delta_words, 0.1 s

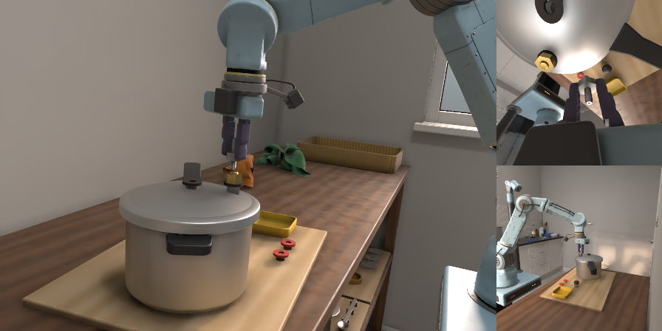R -5 124 683, -1 100 0, -64 0 77, 23. Camera 335, 2 21 98, 100 -8 0

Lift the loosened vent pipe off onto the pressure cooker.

R right 24 down 27 away 33 cw 9 close 3
